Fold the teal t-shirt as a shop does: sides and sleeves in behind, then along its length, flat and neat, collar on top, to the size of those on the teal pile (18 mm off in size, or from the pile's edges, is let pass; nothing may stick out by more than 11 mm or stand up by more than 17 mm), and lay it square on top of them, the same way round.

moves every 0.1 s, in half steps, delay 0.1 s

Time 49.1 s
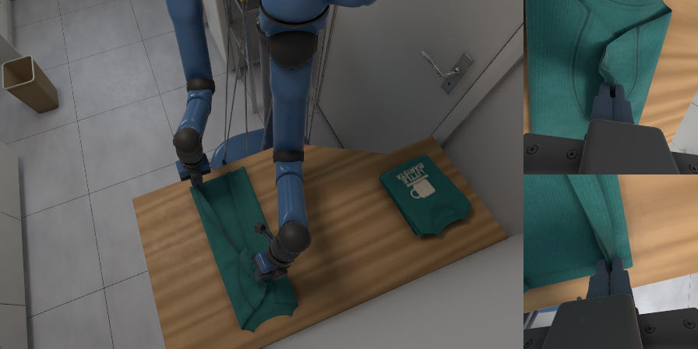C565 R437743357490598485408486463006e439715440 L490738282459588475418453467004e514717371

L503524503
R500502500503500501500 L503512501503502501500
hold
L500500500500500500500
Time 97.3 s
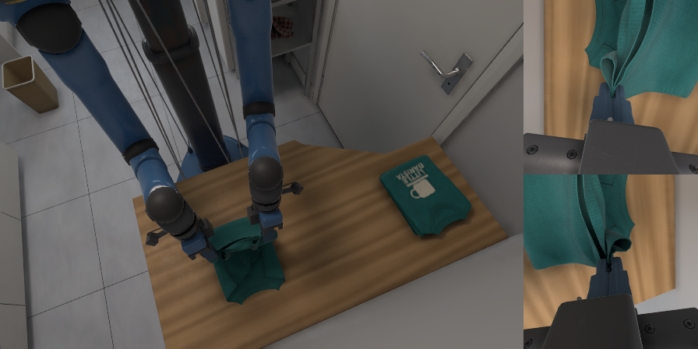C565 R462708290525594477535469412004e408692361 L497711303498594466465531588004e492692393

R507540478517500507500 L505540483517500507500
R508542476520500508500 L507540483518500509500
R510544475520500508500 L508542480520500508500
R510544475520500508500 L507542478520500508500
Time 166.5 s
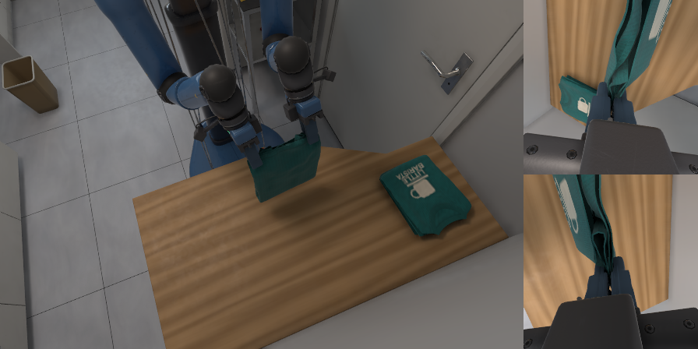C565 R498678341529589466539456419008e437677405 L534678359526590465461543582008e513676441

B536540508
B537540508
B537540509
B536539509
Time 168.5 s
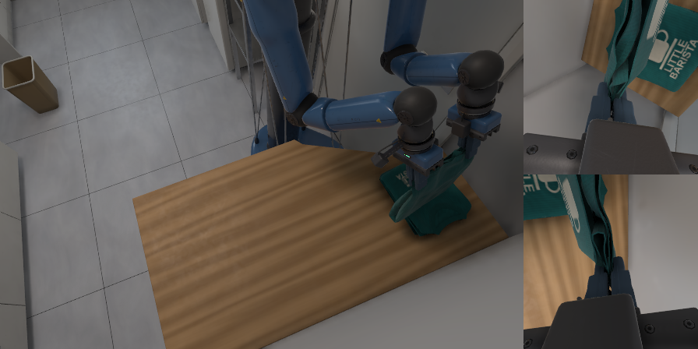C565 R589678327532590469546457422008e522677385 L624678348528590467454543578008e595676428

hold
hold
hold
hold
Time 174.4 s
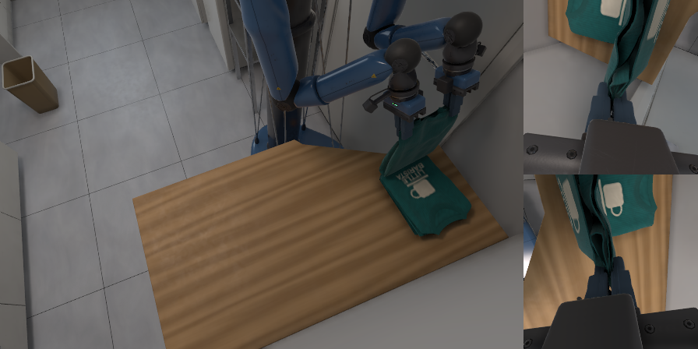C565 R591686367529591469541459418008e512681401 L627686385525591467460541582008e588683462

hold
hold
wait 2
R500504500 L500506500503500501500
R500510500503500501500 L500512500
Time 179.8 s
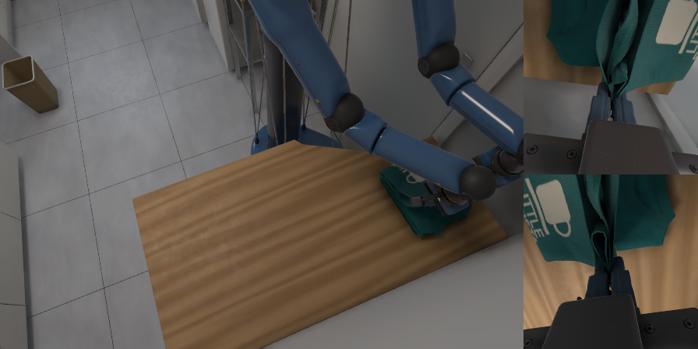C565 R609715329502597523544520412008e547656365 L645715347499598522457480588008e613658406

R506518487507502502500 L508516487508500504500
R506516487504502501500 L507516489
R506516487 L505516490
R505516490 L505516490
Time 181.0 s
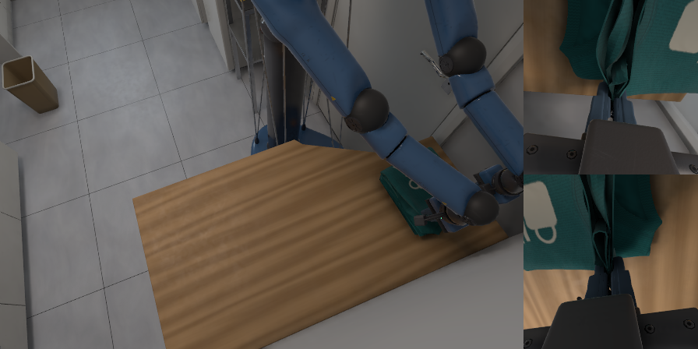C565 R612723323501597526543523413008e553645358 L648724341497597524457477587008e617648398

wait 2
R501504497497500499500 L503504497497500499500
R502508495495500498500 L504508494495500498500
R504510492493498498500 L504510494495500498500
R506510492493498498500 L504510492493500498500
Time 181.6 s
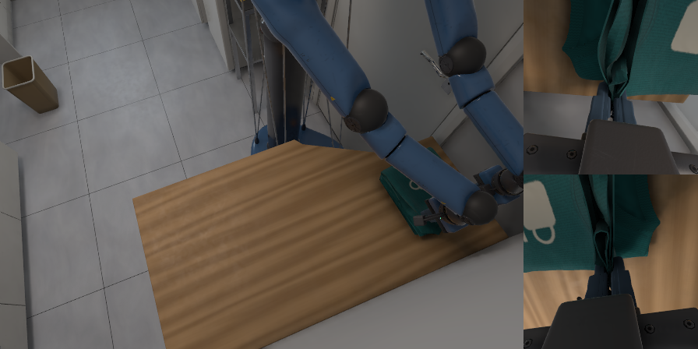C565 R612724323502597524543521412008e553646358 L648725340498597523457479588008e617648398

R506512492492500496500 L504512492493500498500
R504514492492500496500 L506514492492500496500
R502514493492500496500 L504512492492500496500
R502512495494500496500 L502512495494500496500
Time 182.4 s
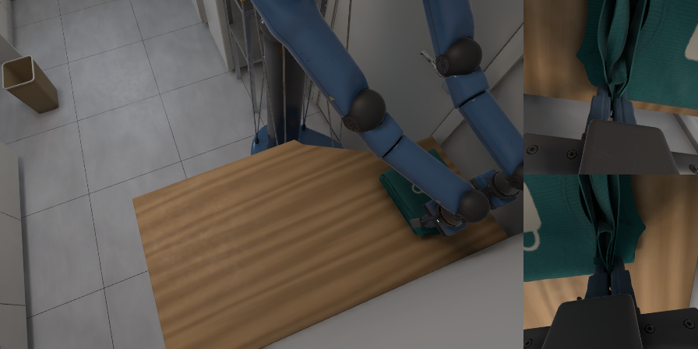C565 R614730320506599515545510411008e552648360 L650730337502599513456489589008e617651400

R500500500
hold
L500500500
hold
hold
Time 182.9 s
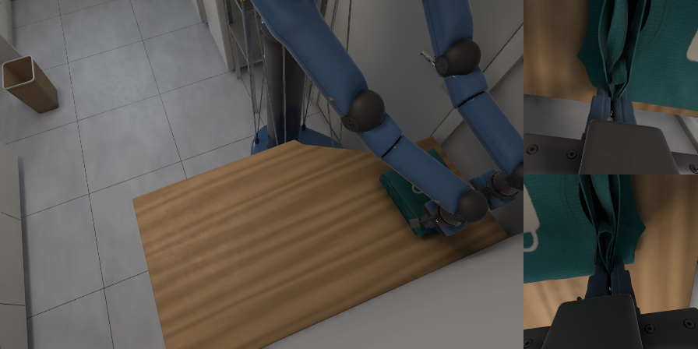C565 R614730320506599514545510411008e552648360 L650730337503599513456489589008e617651400

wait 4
R500502500 L500504500
R500506500500502500500 L500508500
R501510497498502501500 L499508498497500499500
R501510497497500499500 L501510497
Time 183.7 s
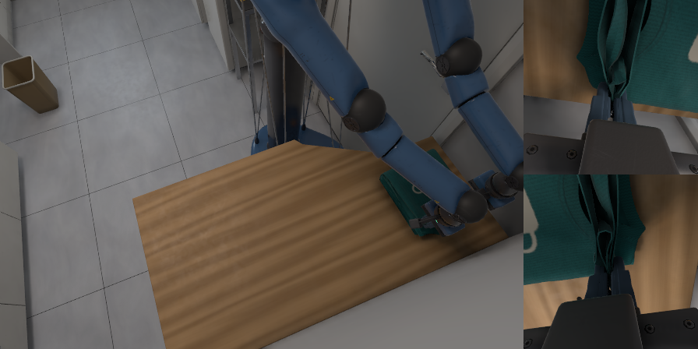C565 R614732319506599514544510411008e553646359 L650732337503599512456490589008e617650399

R502510495495500498500 L501512497496500499500
R502510493495500498500 L502510495495500498500
R504508492495500498500 L503510497495500498500
R504508492495500498500 L502508495495500498500
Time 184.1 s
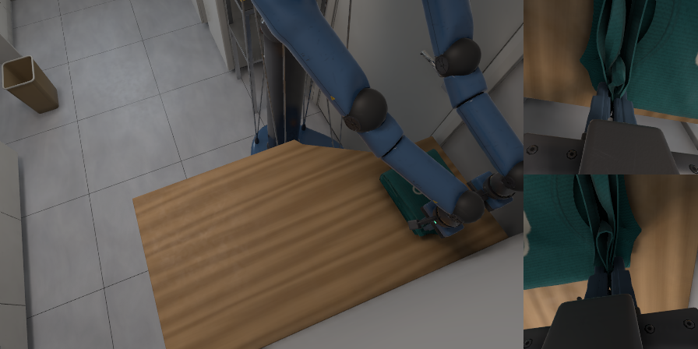C565 R615734318508599511544507410009e553646359 L650734336504599510456493590008e617651400

R504508492 L502508495
R502506495497500499500 L501506497497500499500
R502504495 L501504497
hold
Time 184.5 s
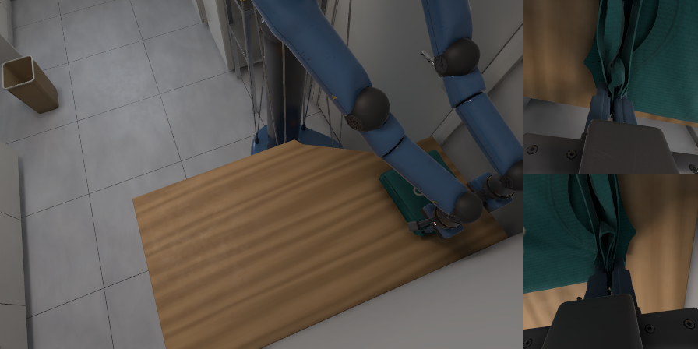C565 R615735317509599509544504410009e554645358 L651735335505600507456496590009e617651400

R499500498500500500495 L500504500
R500502500500500500495
R502502499
hold
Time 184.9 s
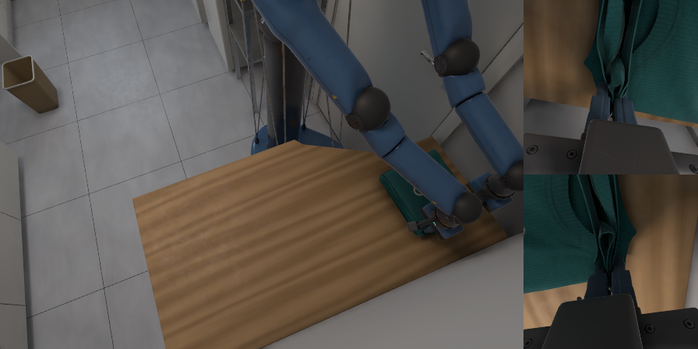C565 R615735317509599509544505410007e554644358 L651735335505600507456496590009e617651400

hold
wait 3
L500500500
hold
hold
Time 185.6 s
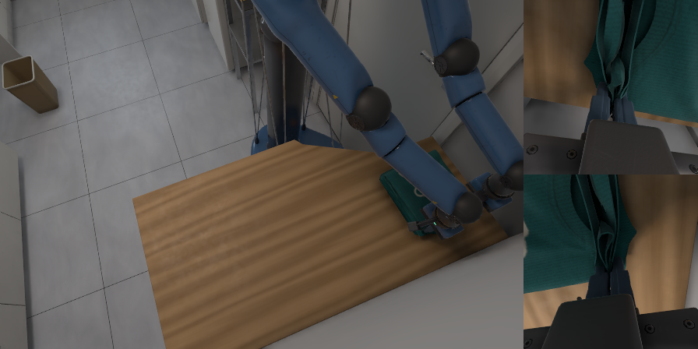C565 R615735317509599509544505410007e554644358 L651734335505600507456496590008e616652400

hold
hold
L500500500
hold
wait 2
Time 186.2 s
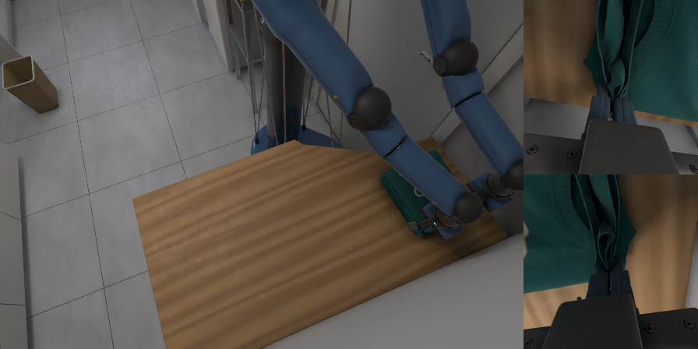C565 R615735317509599509544505410007e554644358 L651734335505600507456496590008e616652401

R499500498497500499507 L502504499500500500506
R499500496497500499513 L501506497499500498512
R499502496497500499500 L501504497
R502500493497500499518 L502502495497500499519
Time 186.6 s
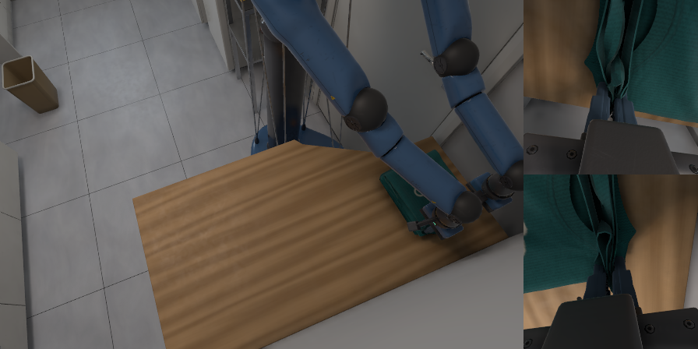C565 R615735317509599508544503410020e553646359 L651735335506600507456496590009e616651400

R506500492496500499500 L504502492
R507498491495500498508 L505500490495500498515
R506498492495500498500 L505498490
R503498490495500498508 L504498492495500498508
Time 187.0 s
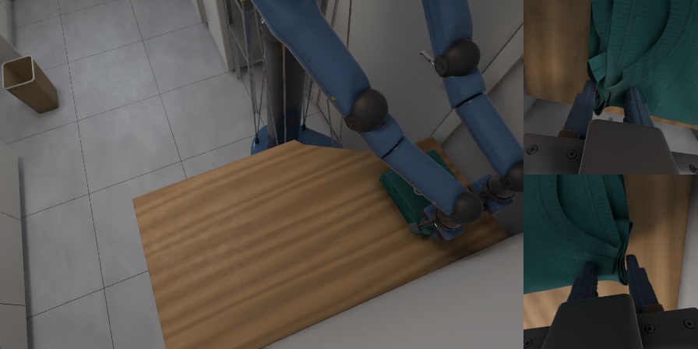C565 R616735315511599505544500410036e553646359 L652735333507600504456499590036e617651400

R505496490495500498500 L503496490495500498500
R504500492497500497504 L504500492495498498504
R504500492497500499500 L504500492
R502500495 L504500494497500499500
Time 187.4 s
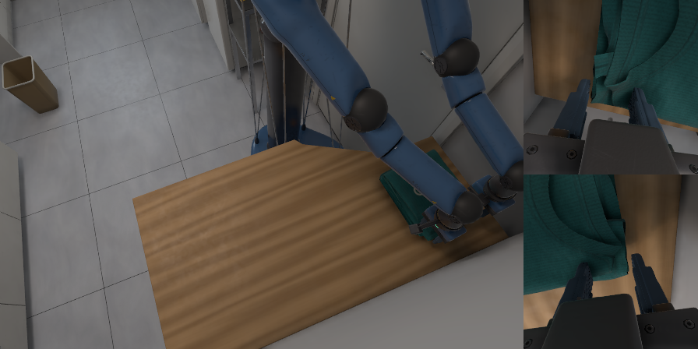C565 R617735313512599502544497410049e553645358 L653735331509600501455503589048e616651400

R503498497497500499500
hold
hold
hold
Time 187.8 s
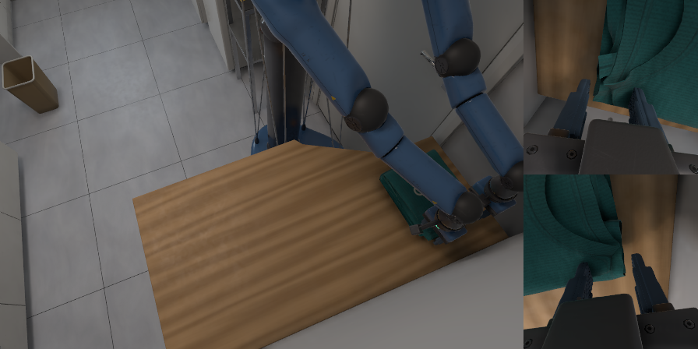C565 R618734312513599501544495410048e553646359 L653735331509600500455504589048e617651400

R499502503 L500502500
R499506503 L499506498497502499500
R501506502 L499506498
R501504502 L498504501497500499500
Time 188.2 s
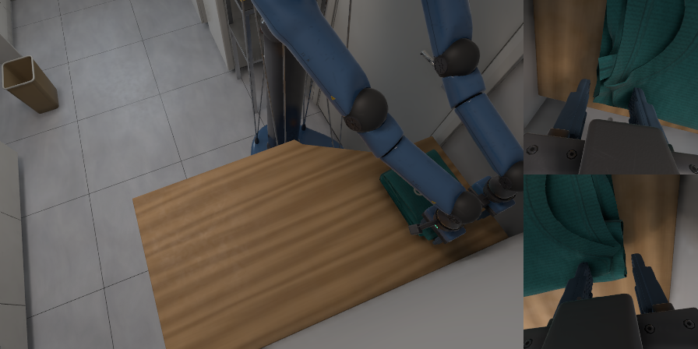C565 R617735313513599501544495410048e553645359 L653735331509600499456505590048e616651400

R500504500497500499500 L500504500
R499504498497500499497 L502506499497500499497
L501504497
R501504497500500500493
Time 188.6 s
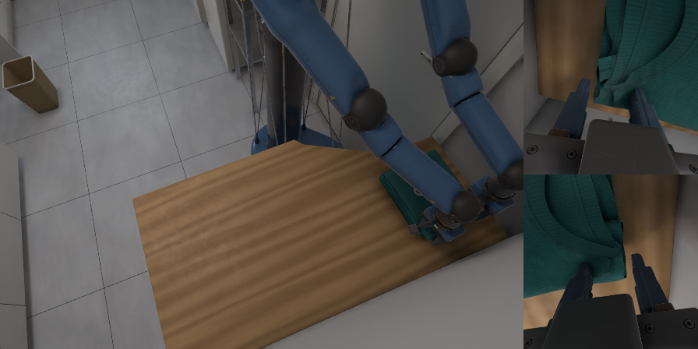C565 R617735312513599500544494411048e553646359 L653735331510599498456506590046e616652401

R503504497 L502506495497500499496
R504502494497500499497 L502504495497500499493
R502502495 L502504495
R502502495497502499497
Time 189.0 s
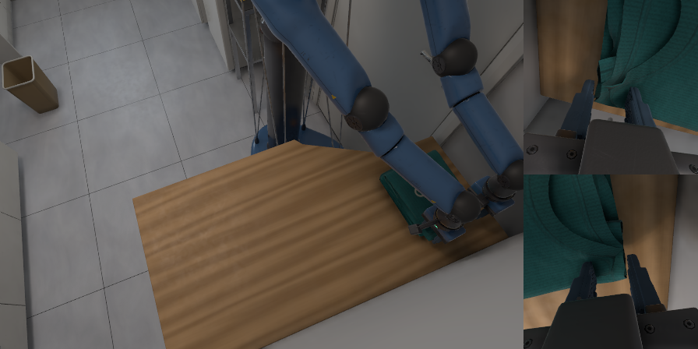C565 R618736312514599500544494411039e553646359 L653735330510599498456507590039e616652401

L502504495
hold
hold
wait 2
R501502496500500500503
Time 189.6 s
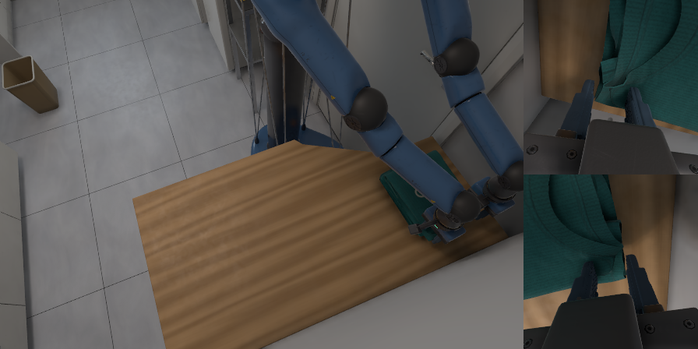C565 R618736312514599499544493410036e553646359 L653735330510599498456507590039e616651400

hold
hold
hold
hold
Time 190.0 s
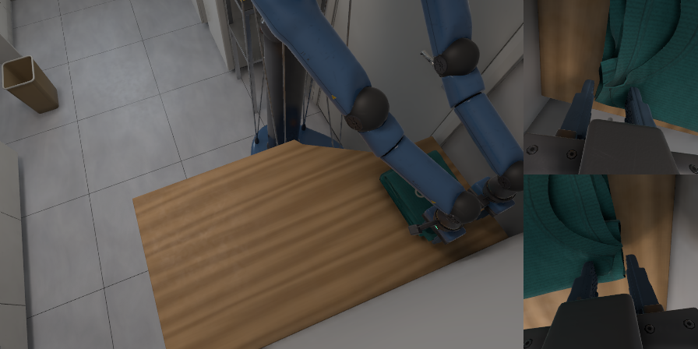C565 R618735312514599499544493410040e554645359 L653735330510599498456507590039e616651400

hold
R502502499500500500497
R501496497 L501498497
R501490497 L503490497
R503484497 L503486497
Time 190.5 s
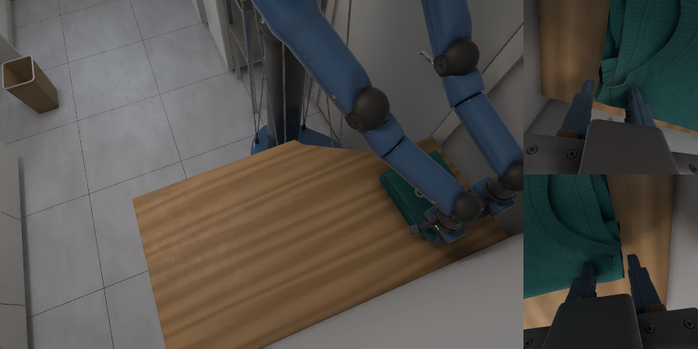C565 R618735311514599499544493410040e553645359 L653735330510599498456507590039e616651400

R503480497 L501480497
R499478503 L498476501
R496476508498500501508 L496476506500500500508
R493474515 L493476515
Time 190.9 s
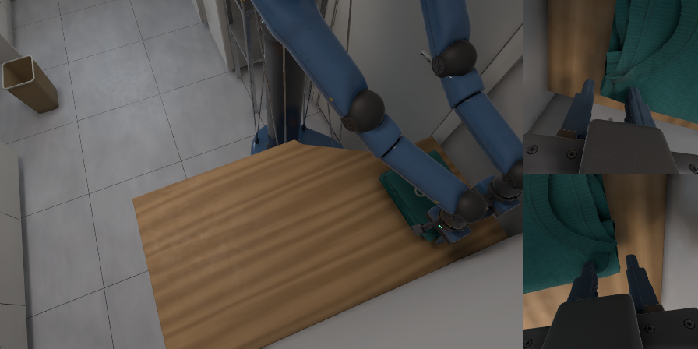C565 R618731311514599499544493410037e551649360 L654731329510599497456507590039e616653402

R489474523500500500524 L489474523498500501522
R486476532501498502500 L483476531499500503500
R484476539499498503537 L481478536499500503516
R481480547499500503500 L479480543
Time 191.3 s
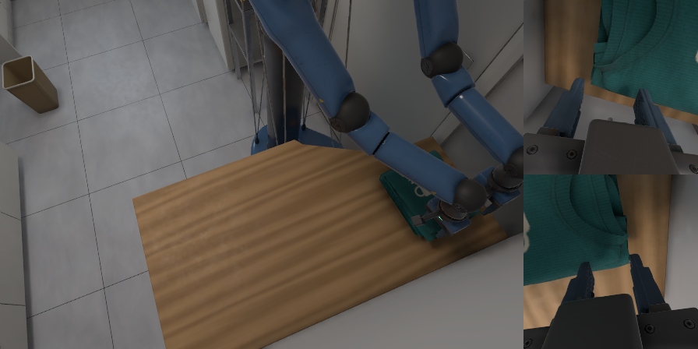C565 R616725317513599499544493411059e545659368 L651725335509600496456507590067e612663411

R480484552501500504515 L477484548501500502507
R478488552501500504500 L473488550501500504500
R477492550499500503505 L473492550499500504505
R477496548499500503500 L475496549
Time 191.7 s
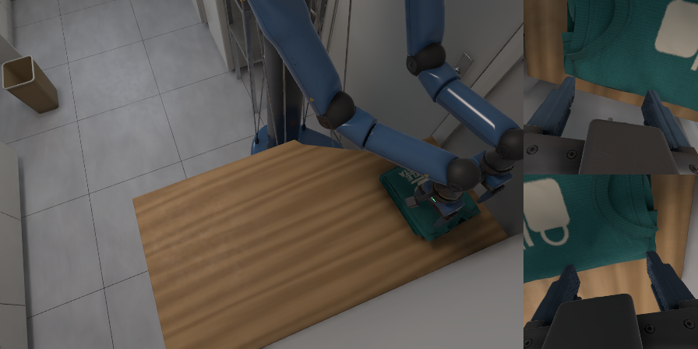C565 R611722328511599498544493411086e539667376 L645722345507600496456507590086e607671422

R479498548501500504504 L476500547501500502504
R481502547501500504500 L477502542
R483502542499500503503 L480502539501500502503
R484504538 L481504536
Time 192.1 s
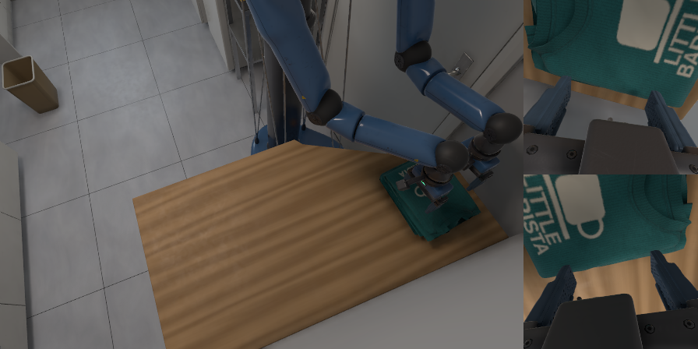C565 R606721339509600498544494411093e533672383 L640722355506600495456507589093e603676431

R484504533501500502500 L482504534501500502500
R485504531 L483504529
R490502525501500502500 L487502524501500502500
R492502513 L493502515
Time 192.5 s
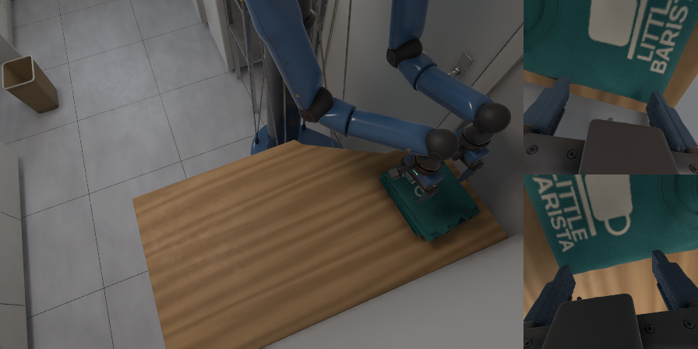C565 R604722345508600497545494411093e530674386 L637722362505600495456506589093e601678436

hold
R500500500
hold
R501502502
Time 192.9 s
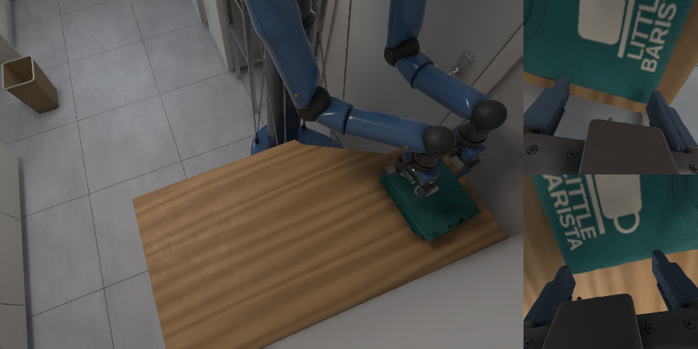C565 R603722347507600498545495411093e530675387 L636723364505600496456506589093e600678437

R499506504 L499504503
R498512507 L499510504
R496516508 L498514505
R494516508 L498516505
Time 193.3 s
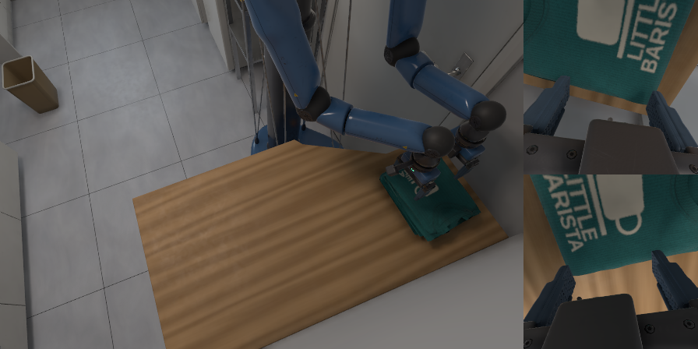C565 R603724348507600498545495411093e529675388 L636724364505600496456506590093e600679438

R496516508 L499516504501500502500
R498516507 L499516504
R498516505 L499516503
R499516503 L499518503
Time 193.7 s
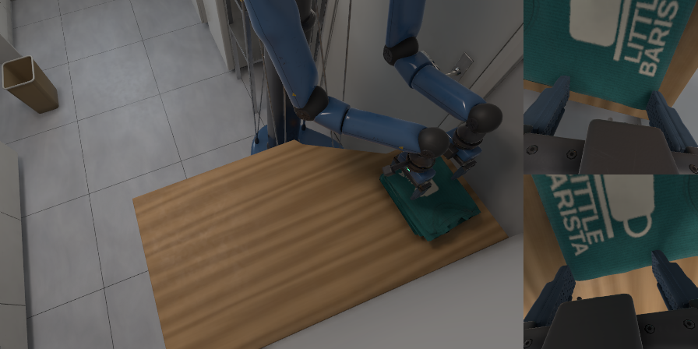C565 R602728349507600498545495411093e528676389 L636727365504600496456505589093e599679439

R501516502 L500516500
R500516500 L500514500
R501514497 L501514497
R501514497 L501514497
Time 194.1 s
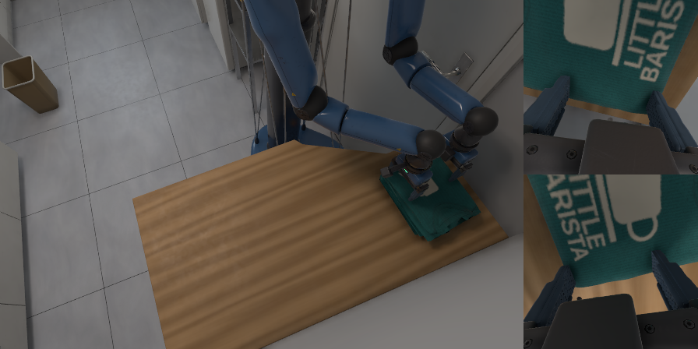C565 R602731350507600498545495411093e527676389 L636731365504600496456505590093e599679439

R501512497 L501512497
R501512497 L501512497
R501512497 L501512497
R501510497 L501510497
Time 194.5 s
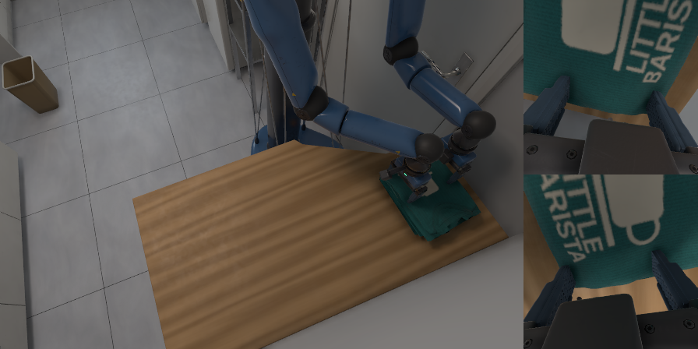C565 R602735349507600498545495411093e528676389 L636734364504600496456505590093e599679439

R499510498 L501510497
R499512498 L501512497
R501514497 L503514497
R501516496 L503516497
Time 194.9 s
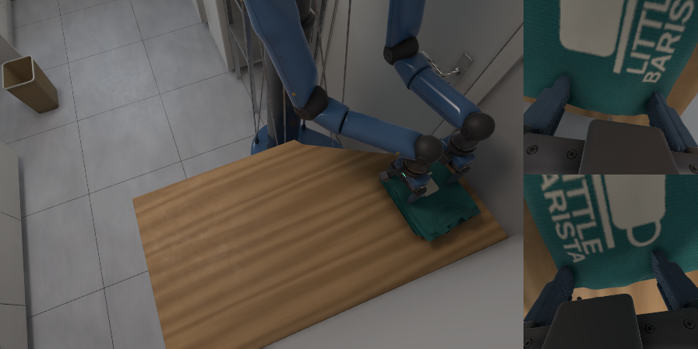C565 R602735349507600498545495411093e529675388 L636735364503600497456504590093e600678438

R501516496498500501500
R501516497 L503516497
hold
hold
